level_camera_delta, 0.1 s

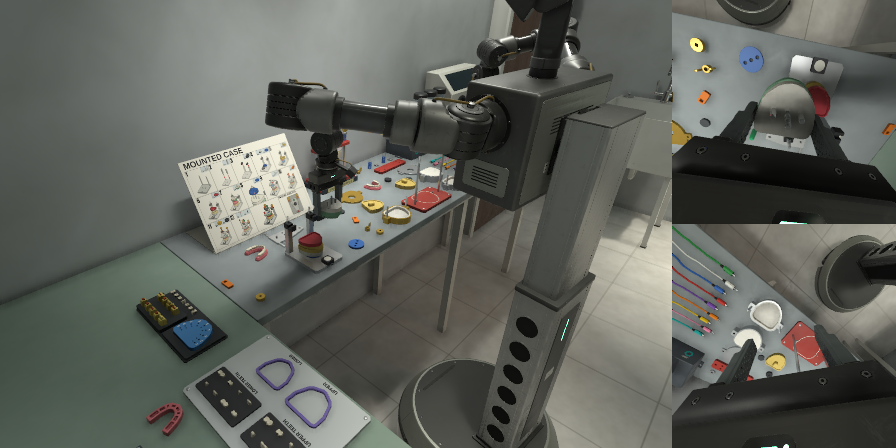R 529 504 1581, 0 100 0, 12 0 -99, 81. L -24 599 1152, 0 100 0, -74 0 -67, 72. Base. Camera 755, 0 50 87, 100 0 0

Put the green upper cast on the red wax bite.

R499500501500500500500 L461531470500497500490
